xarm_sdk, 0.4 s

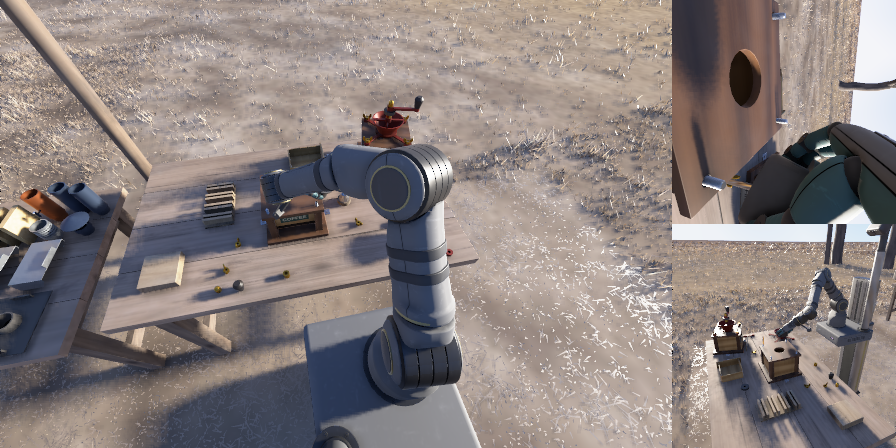R 536 95 975, 10 -65 -75, 99 15 0, 52, tips 14 8 105, 18 72 105, 4 72 105. Base. Head -11 54. Camera 12 145 1526, 57 -12 -81, -20 -98 0
arm.set_servo_cartesian([535.8, 95.0, 974.8, -179.9, 41.0, 98.7])
arm.set_gripper_position(544)
arm.move_thumb(14.1, 7.8, 104.7)
arm.move_index(17.7, 71.8, 105.3)
arm.move_middle(3.6, 72.2, 105.0)
base.move(0.0, 0.0, 0.0)
head.move(-11.5, 54.3)

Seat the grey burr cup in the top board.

arm.set_servo_cartesian([564.1, 191.2, 977.0, -180.3, 58.5, 105.5])
arm.set_gripper_position(388)
arm.move_thumb(14.1, 45.8, 94.7)
arm.move_index(17.0, 44.9, 100.3)
arm.move_middle(3.7, 57.7, 102.1)
base.move(0.0, -0.1, 0.0)
head.move(-11.5, 54.2)
